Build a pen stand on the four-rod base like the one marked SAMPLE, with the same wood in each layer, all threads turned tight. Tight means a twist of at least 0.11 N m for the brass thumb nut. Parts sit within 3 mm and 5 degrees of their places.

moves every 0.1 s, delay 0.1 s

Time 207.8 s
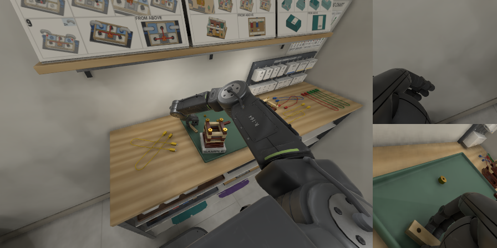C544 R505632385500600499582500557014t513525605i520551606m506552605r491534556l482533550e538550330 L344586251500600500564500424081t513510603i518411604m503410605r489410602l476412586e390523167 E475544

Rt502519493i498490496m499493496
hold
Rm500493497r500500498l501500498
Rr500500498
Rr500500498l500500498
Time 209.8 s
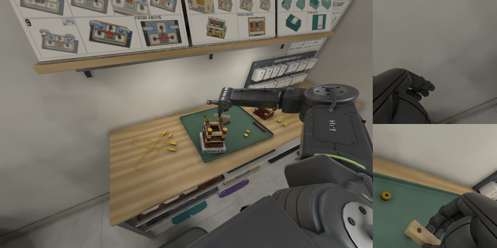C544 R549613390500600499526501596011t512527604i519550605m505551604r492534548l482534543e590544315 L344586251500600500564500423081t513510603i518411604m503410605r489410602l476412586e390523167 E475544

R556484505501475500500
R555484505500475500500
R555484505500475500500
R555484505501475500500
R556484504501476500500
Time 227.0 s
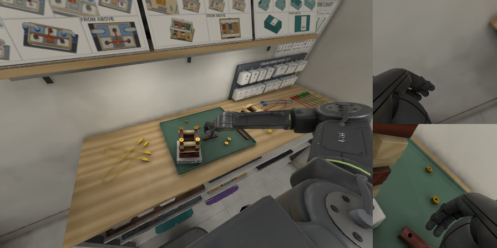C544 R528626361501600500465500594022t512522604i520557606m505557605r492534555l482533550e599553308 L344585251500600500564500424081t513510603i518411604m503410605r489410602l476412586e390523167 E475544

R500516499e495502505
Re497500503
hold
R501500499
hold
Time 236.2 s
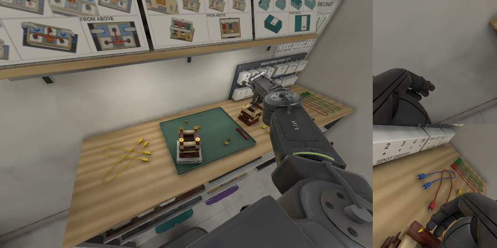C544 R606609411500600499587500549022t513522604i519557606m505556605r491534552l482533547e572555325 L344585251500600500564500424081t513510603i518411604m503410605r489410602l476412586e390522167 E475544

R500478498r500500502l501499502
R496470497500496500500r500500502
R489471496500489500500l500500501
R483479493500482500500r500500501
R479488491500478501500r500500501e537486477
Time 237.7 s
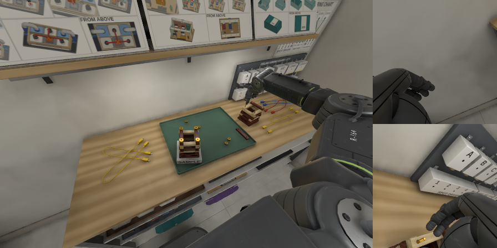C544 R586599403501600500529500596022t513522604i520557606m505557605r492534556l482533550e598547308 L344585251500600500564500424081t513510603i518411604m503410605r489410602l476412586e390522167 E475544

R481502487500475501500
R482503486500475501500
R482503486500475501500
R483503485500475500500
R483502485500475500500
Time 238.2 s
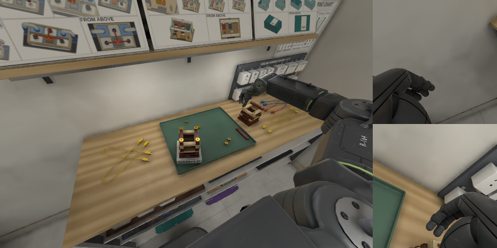C544 R578600398500600500494500600022t513522604i520557606m505557605r492534556l482533550e602548304 L344585251500600500564500424081t513510603i518411604m503410605r489410602l476412586e390522167 E475544

R484502485500475501500
R484502484500475501500
R485503484500475501500
R485503483500475501500
R486502483500475500500
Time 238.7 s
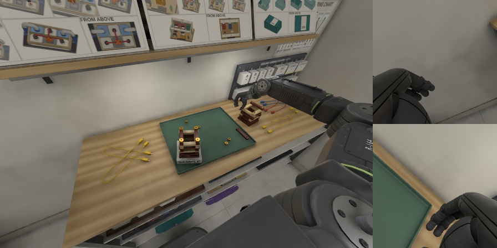C544 R572601392500600500459500591022t513522604i520557606m505557605r492534556l482533550e605549301 L344585251500600500564500423081t513510603i518411604m503410605r489410602l476412586e390522167 E475544

R486502482500475500500
R487502482500475500500
R487502482499475501500
R488503481499475501500
R488502481500475501500
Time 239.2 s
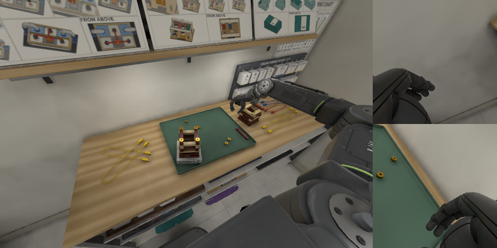C544 R566603385500600500430500571022t513522604i520557606m505557605r492534556l482533550e606550300 L344585251500600500564500423081t513510603i518411604m503410605r489410602l476412586e390522167 E475544

R488502480500475500500
R489502480500475500500
R489503479500475500500
R490502479500475501500
R490503478499475500500
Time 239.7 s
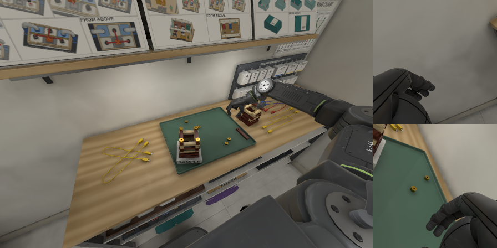C544 R561604377500600500409500542022t513522604i520557606m505557605r492534556l482533550e606551299 L344585251500600500564500424081t513510603i518411604m503410605r489410602l476412586e390522167 E475544

R491503478499475500500
R492503478499475500500
R492502478500475500500e498497503 Le500500500
R492502477500475501500
R493502476500475500500
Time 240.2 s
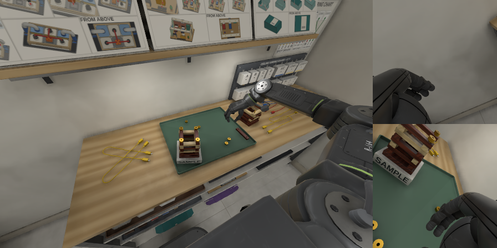C544 R557605368500600500400500508022t513522604i520557606m505557605r492534556l482533550e605551300 L344585251500600500564500424081t513510603i518411604m503410605r489410602l476412586e390522167 E475544

R493502475499475500500
R494503475499475500500
R494503475499475500500
R495503477500477500500
R496502480500481500500
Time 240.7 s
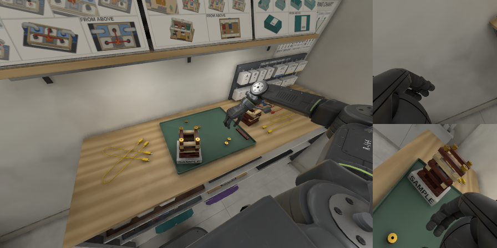C544 R555606358500600500404500472022t513522604i520557606m505557605r492534556l482533550e605550301 L344585251500600500564500424081t513510603i518411604m503410605r489410602l476412586e390522167 E475544

R498501485500486500500
R499500491
hold
hold
hold
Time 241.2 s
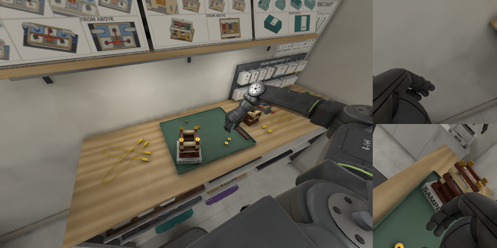C544 R554607354500600500409500458022t513522604i520557606m505557605r492534556l482533550e605551301 L344585251500600500564500424081t513510603i518411604m503410605r489410602l476412586e390522167 E475544

B500499500
B500491500
B500477500
B500463500
B500454500
B500451499
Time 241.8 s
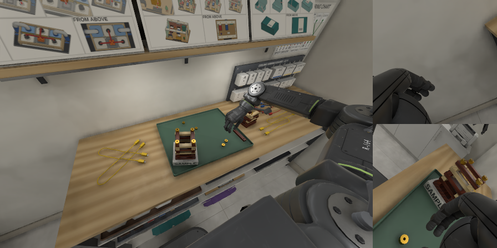C544 R555606354501600500409501458022t513522604i520557606m505557605r492534556l482533550e607551302 L345586252501600500564500423081t513510603i518411604m503410605r489410602l476412586e392522169 E475544

B500454499
B500462500
B500476500
hold
hold
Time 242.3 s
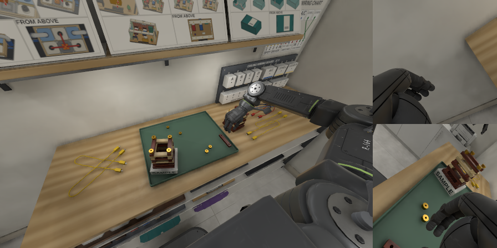C544 R553607353500600500409500458022t513522604i520557606m505557605r492534556l482533550e603550300 L343585251499600500564500424081t513510603i518411604m503410605r489410602l476412586e388522167 E475544

hold
hold
hold
hold
hold
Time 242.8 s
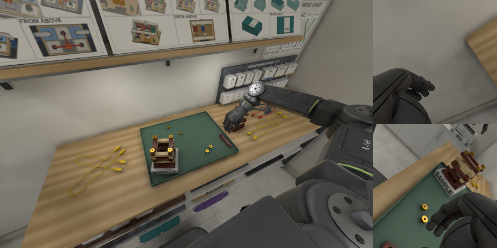C544 R554607354500600500409500458022t513522604i520557606m505557605r492534556l482533550e605551301 L344586251500600500564500423081t513510603i518411604m503410605r489410602l476412586e390522168 E475544

hold
R499507499
R499516499
R499529499
R499537499
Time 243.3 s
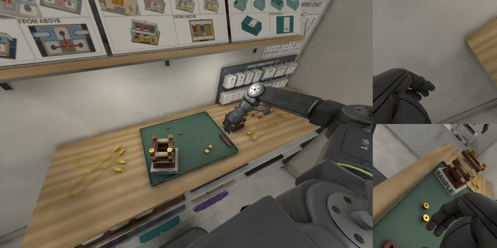C544 R554609354500600500409500458022t513522604i520557606m505557605r492534556l482533550e605551301 L344586251500600500564500423081t513510603i518411604m503410605r489410602l476412586e390522168 E475544

R499536499500499500500
R499528499
R499517499
hold
hold
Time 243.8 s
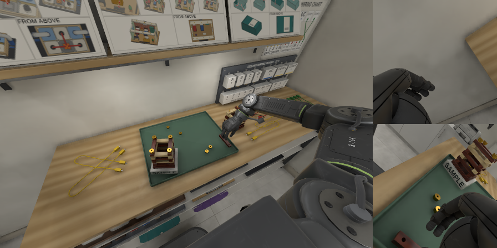C544 R553622354500600500410500457022t513522604i520557606m505557605r492534556l482533550e602553304 L344585251500600500564500424081t513510603i518411604m503410605r489410602l476412586e390522167 E475544

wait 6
R500500500
hold
hold
hold
R497498505
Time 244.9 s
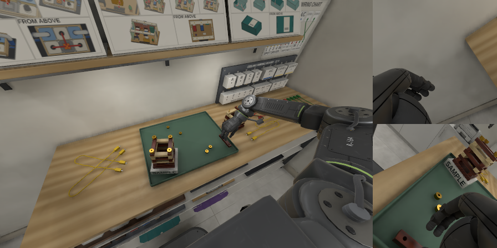C544 R553623354500600500410500457022t513522604i520557606m505557605r492534556l482533550e602554304 L344585251500600500564500424081t513510603i518411604m503410605r489410602l476412586e390522167 E475544

R494496512
R492495516
R492495517
R494496512
hold
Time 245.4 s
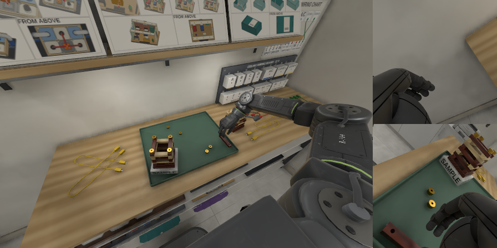C544 R550621359500600500410500457022t513522604i520557606m505557605r492534556l482533550e599554308 L344585251500600500564500424081t513510603i518411604m503410605r489410602l476412586e390522167 E475544

hold
hold
hold
hold
R500511499500501500500
R501522498
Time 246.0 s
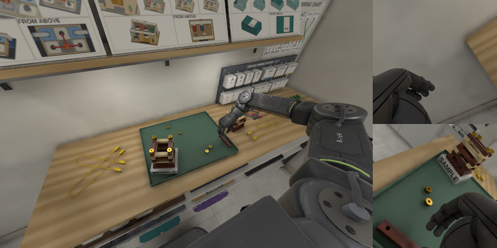C544 R550621360500600500410500457022t513522604i520557606m505557605r492534556l482533550e597554309 L344585251500600500564500424081t513510603i518411604m503410605r489410602l476412586e390522167 E475544

R501527498
R500524498
R499516498
R497510497e497501503
R494505496e497498503
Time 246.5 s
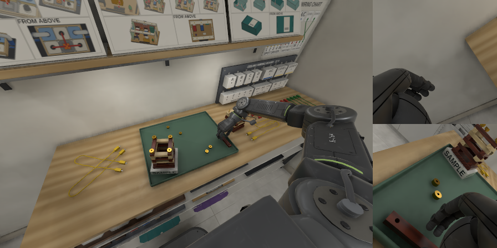C544 R550630360500600500409500458022t513522604i520557606m505557605r492534556l482533550e596557310 L344585251500600500564500423081t513510603i518411604m503410605r489410602l476412586e390522167 E475544

R491503495
R490501495
R492499495
R495492497
R498485498
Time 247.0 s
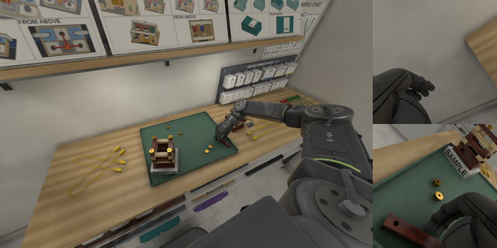C544 R546632358500600500409500458022t513522604i520557606m505557605r492534556l482533550e595557311 L344586251500600500564500424081t513510603i518411604m503410605r489410602l476412586e390522167 E475544

R500476499
R500470499
R501475499
hold
hold
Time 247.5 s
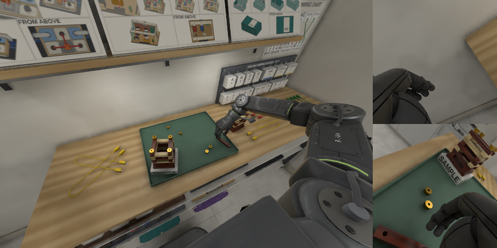C544 R546623358500600500409500458022t513522604i520557606m505557605r492534556l482533550e597554309 L344586251500600500564500424081t513510603i518411604m503410605r489410602l476412586e390522167 E475544

hold
hold
R503500497500496501500
R506501493501492501500
R510502489501487501500
